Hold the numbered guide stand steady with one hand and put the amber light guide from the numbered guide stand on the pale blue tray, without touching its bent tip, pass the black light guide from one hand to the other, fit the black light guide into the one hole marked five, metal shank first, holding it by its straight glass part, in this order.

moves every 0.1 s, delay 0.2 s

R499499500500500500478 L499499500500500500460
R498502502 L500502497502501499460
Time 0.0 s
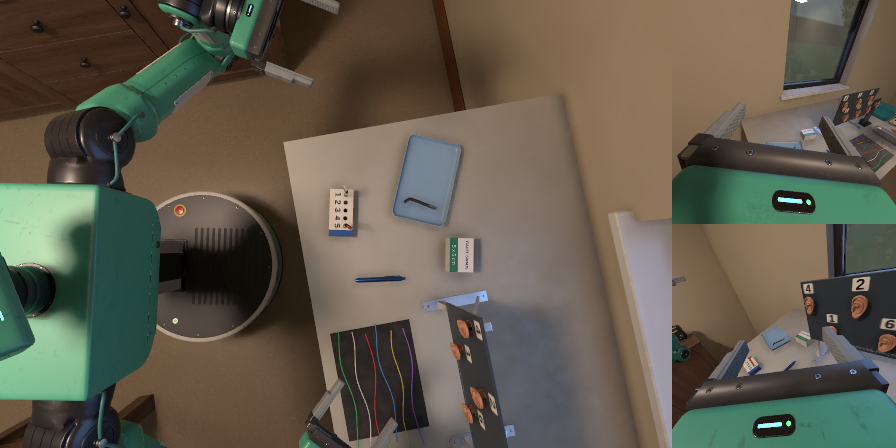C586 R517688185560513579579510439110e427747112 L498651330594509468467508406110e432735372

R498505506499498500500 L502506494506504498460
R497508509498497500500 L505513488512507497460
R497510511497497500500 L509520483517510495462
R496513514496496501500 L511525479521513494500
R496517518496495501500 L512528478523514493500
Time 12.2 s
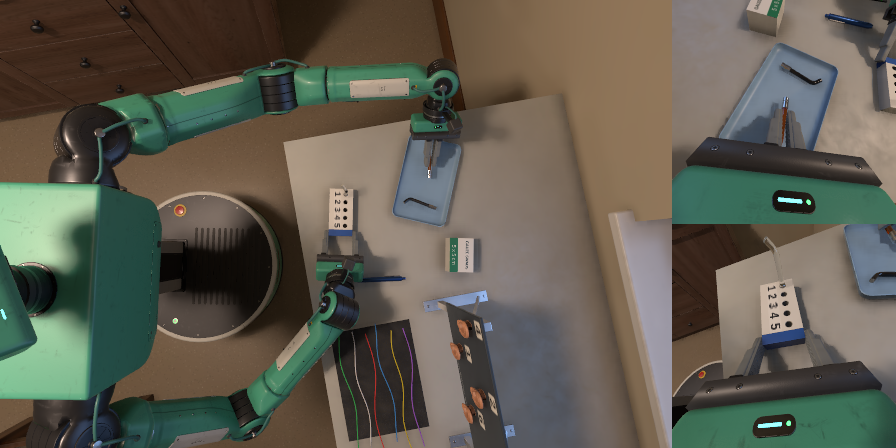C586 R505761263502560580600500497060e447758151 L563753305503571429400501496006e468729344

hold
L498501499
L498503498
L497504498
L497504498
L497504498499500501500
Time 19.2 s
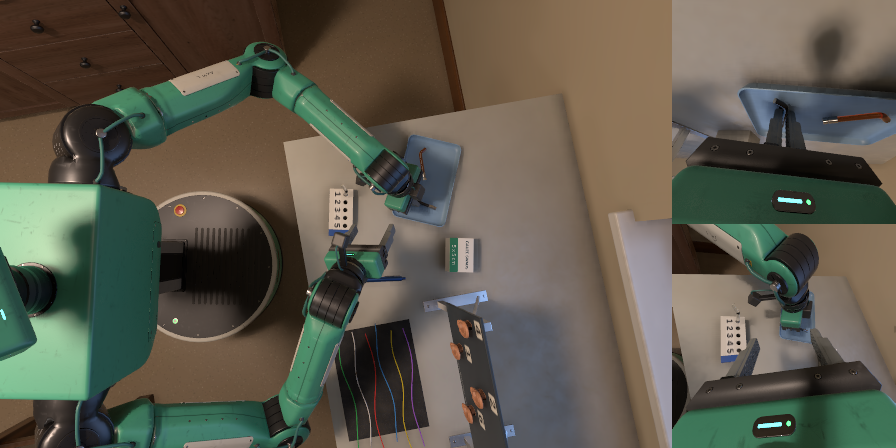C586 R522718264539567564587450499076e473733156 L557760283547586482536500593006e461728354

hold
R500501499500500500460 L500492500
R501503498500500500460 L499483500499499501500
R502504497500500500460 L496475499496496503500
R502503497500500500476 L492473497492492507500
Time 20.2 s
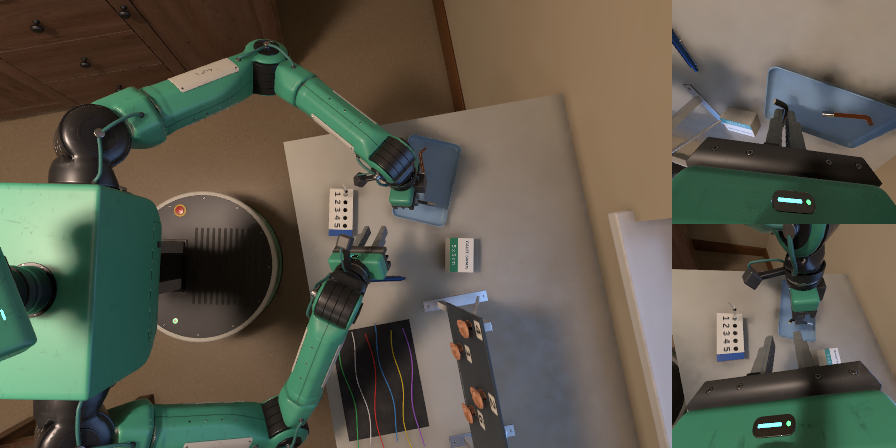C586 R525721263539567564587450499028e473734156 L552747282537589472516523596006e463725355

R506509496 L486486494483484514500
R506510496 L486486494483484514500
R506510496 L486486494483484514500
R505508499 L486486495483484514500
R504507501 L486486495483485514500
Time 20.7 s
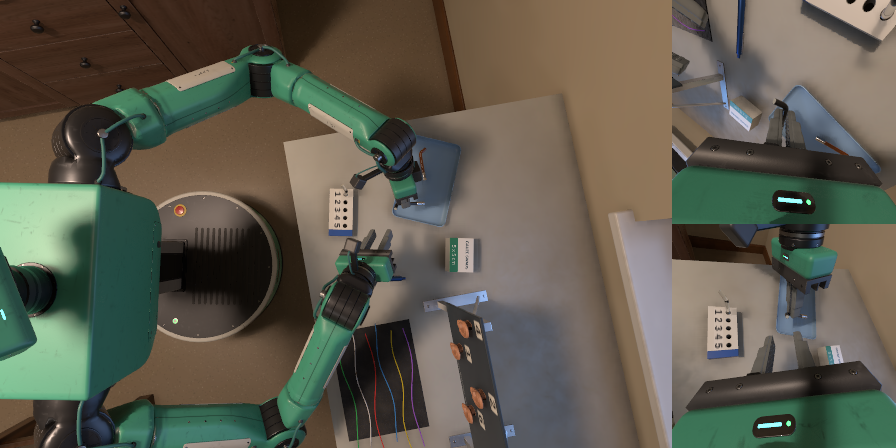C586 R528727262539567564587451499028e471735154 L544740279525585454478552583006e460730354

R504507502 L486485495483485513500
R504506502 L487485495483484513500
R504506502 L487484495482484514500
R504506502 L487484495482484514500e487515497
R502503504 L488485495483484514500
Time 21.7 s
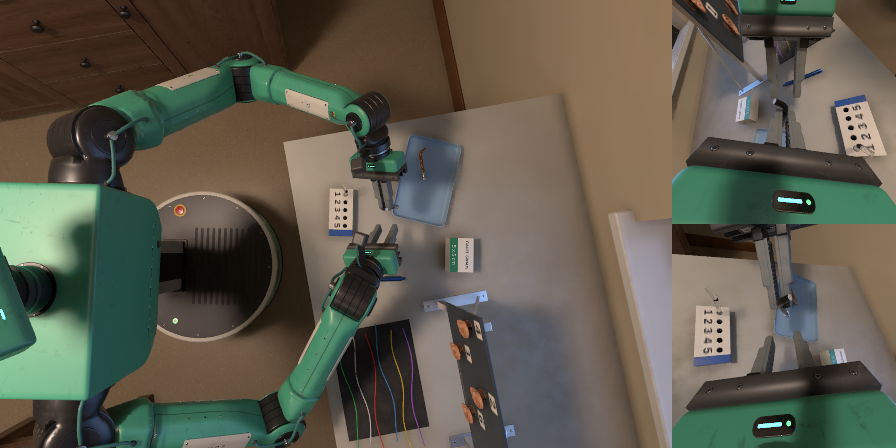C586 R532733265539567564587451499028e471737156 L532726275525556421418556514006e446742356

L497496498496497503500
hold
R499499499501500500500
hold
hold
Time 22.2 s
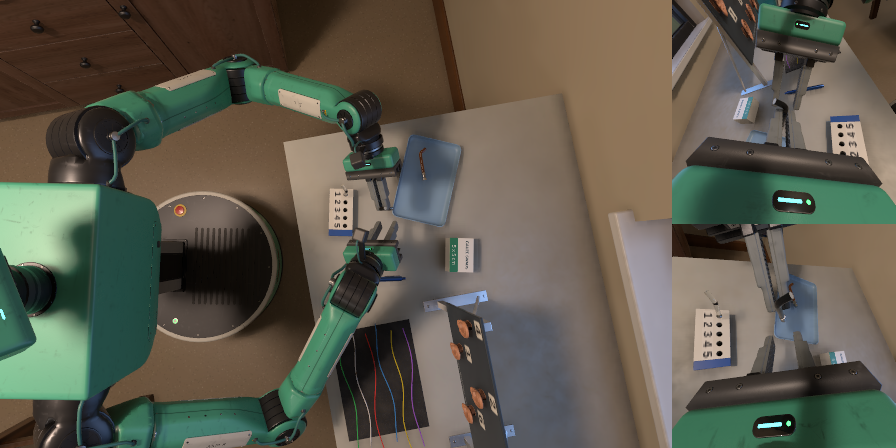C586 R532733267539567564587450499028e471736158 L530724274528550418414550502006e443745355

R499498504499500500500
R499497509
R499496513499499500500
R500497514499499500500
R499497514
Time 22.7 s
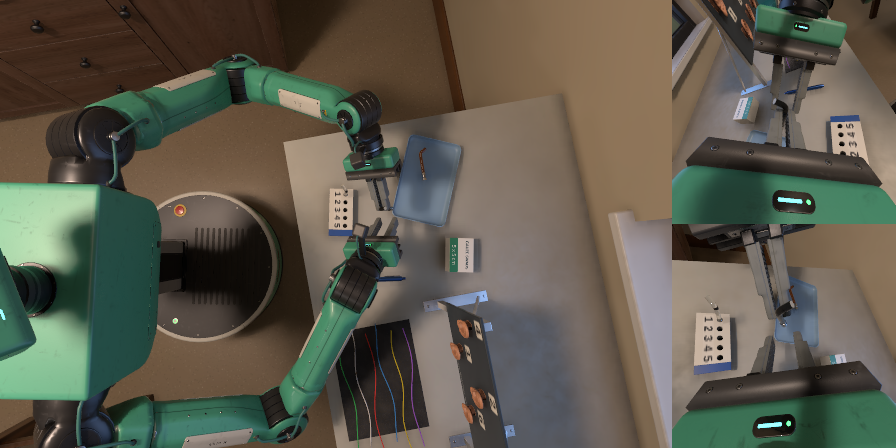C586 R532732270538567563587451500028e472736160 L530724274528551418414550502006e442745355

R499497511
R499498506
R499498501500500500500
R499499499
hold
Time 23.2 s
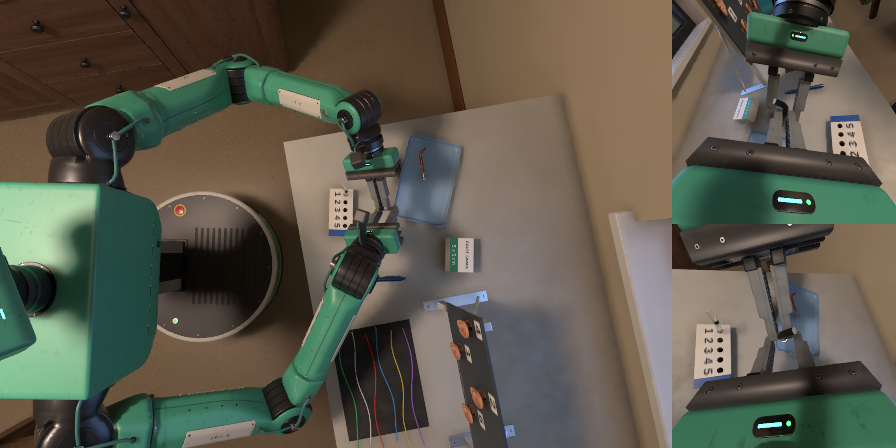C586 R532731275538568563587451501028e474734165 L530724274528551418414550502006e443745355

R499499499500500500472
hold
hold
hold
R499499499
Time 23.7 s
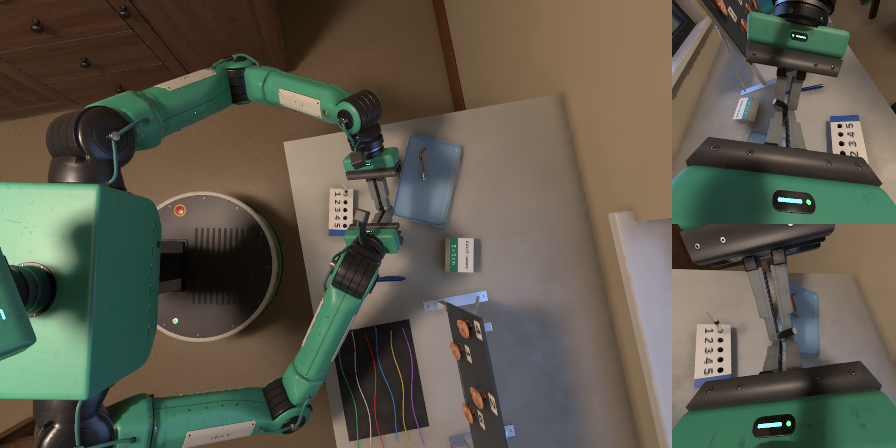C586 R532731275538568563587451501006e474734165 L530724274528551418414550502007e443745355

hold
hold
L499499499500500500516
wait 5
L496494506
R498499498 L493490514501499500500
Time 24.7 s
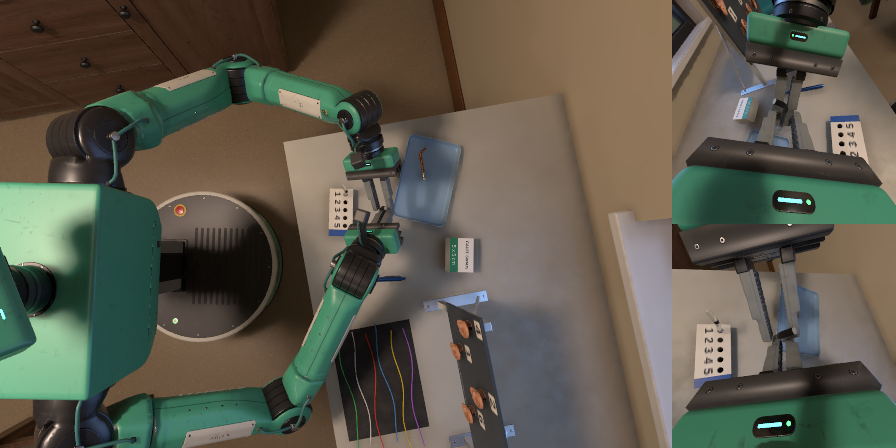C586 R532731275538568563587451501006e474734165 L530724274528551418414550502022e443745355

R496500493500501502500e497504499 L490490524502495503500
R493503488500503504500 L488494529504491507500
R485506488500507509500 L488504527505486512500e486492518
R476509490500511515500 L489514521507481515500e487494514
R469512492500514519500 L489519518507479516500
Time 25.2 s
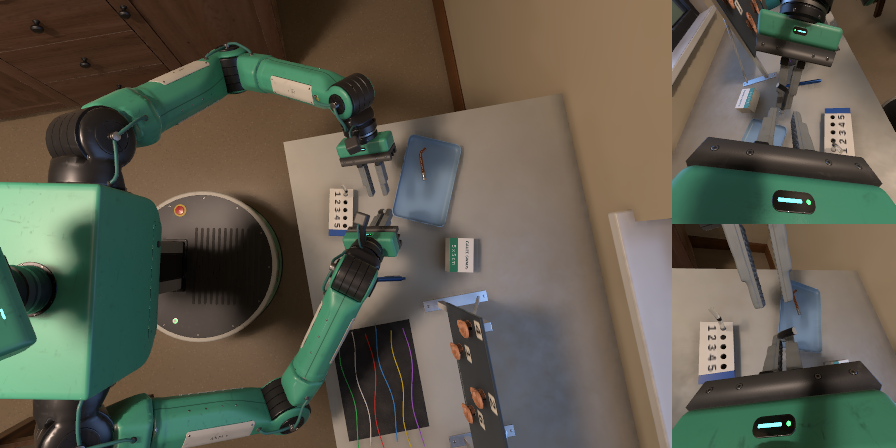C586 R531732273537569562589454499006e473735164 L526721284531554422411546497022e438741362

R465513492499515521500 L489519518508479516500
R464514492499516522500 L489519518508479517500
R466515493499515521500 L489519518508479517500
R475521494500511515500 L488520518508479517500
R484525496500507509500e485517502 L487519518507480516500
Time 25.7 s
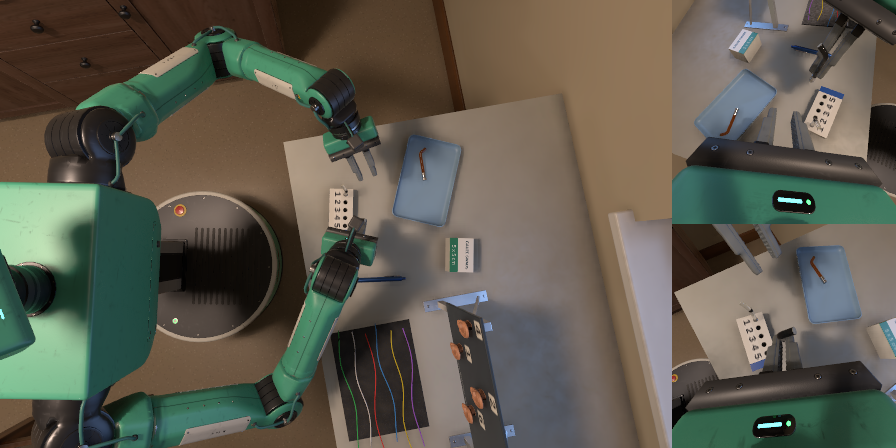C586 R515738269526580554596485475006e468742166 L521730295538573444408521467022e432737370

R492523497500503505500 L488518517507481515500
R497516499 L489515515507483514500
R499508499 L491511511505487511500
L494507507503491507500
L496503503502495504500
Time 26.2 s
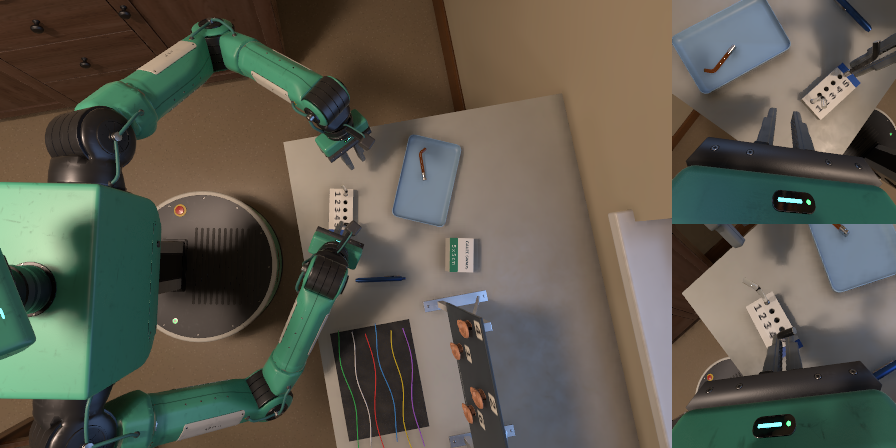C586 R508750267519584551593501464006e462749166 L516740305531589467423503437022e432734372

hold
L499499499
hold
hold
R500501500
R501503500
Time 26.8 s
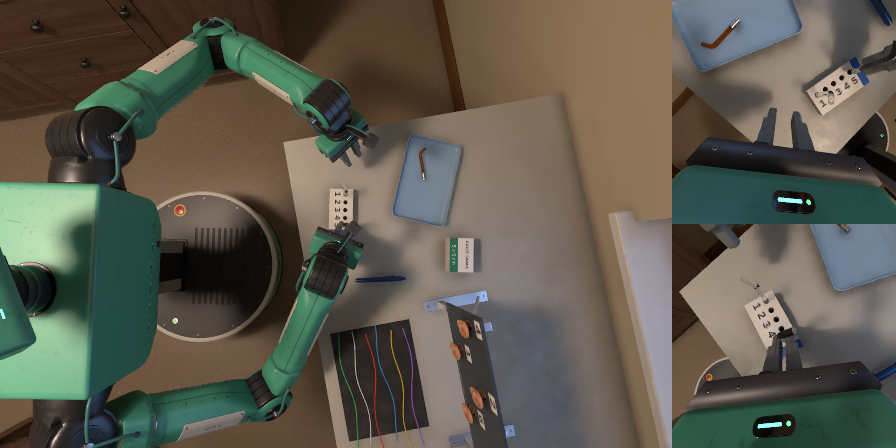C586 R508750267519584551593501464006e461749166 L514743307527592472428500430022e432734373

R501505499
R500505499
R500505499
R499505499
R499505499
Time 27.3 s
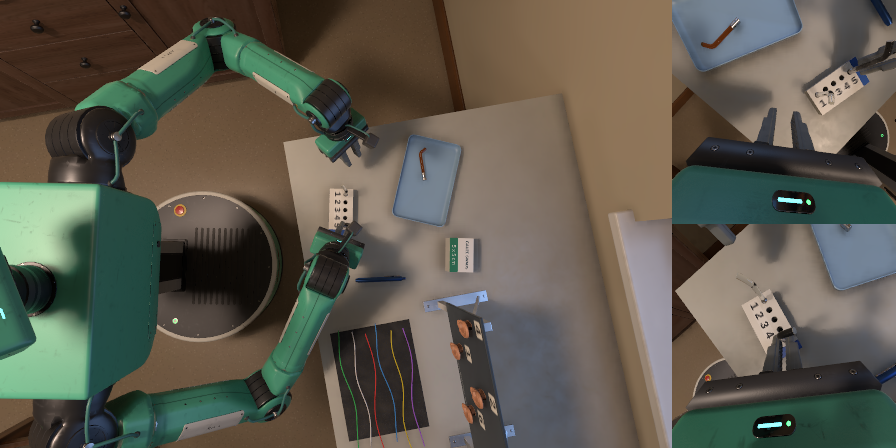C586 R508752267519584551593501465006e461750166 L514743307527592472428500430022e432734373

R499506499
R499505499
R499505499
R499504499
R499502499
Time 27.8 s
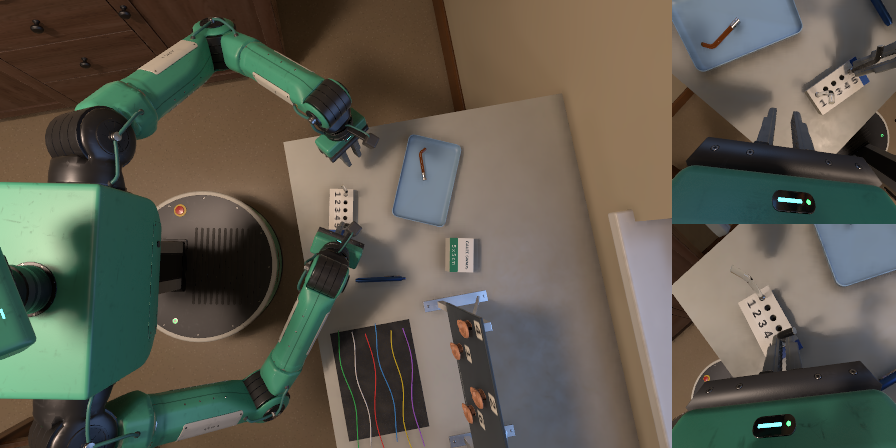C586 R508756267519584551593501464006e459751165 L514743307527592472428500430022e432734373

hold
hold
R499501500499500500514
hold
hold
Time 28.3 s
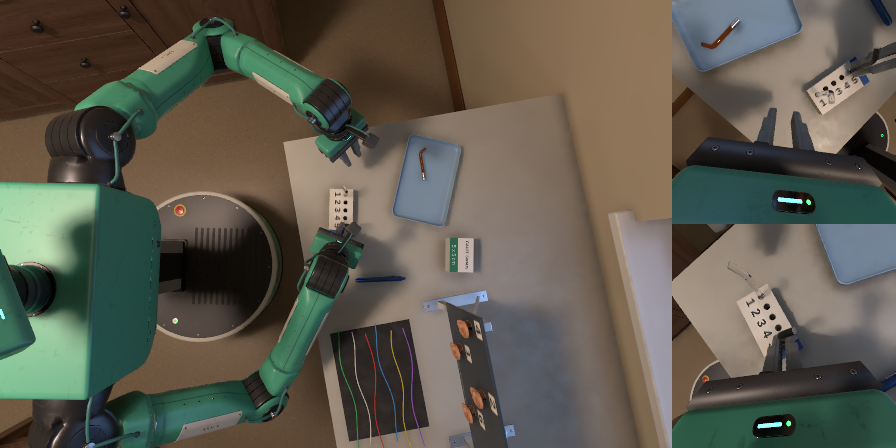C586 R508757267519584551593500464010e459751165 L514743307527592472428500430022e432734373

R499498499
hold
hold
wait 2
R498495495
R496491490
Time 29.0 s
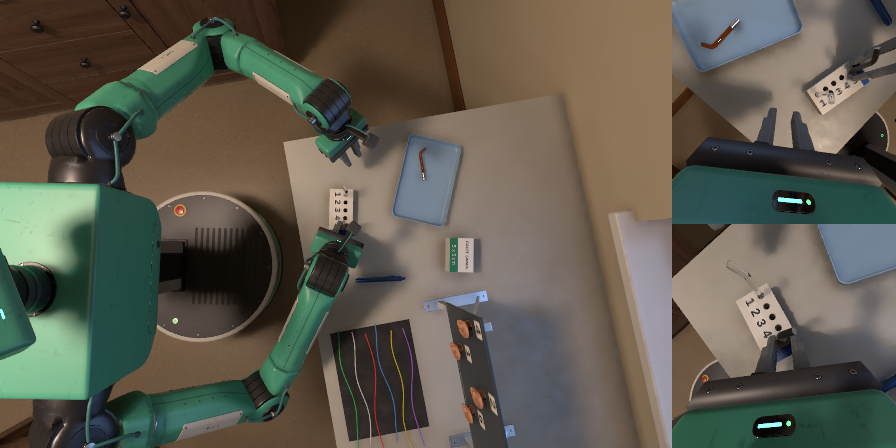C586 R508757267519584550593500464020e459751165 L514743307527592472428500430022e432734373

R493486483499500500500
R491481477498500501500
R488476471496500502500e505493487
R487474468494500503500e507490488
R486474467492500503500e512484484
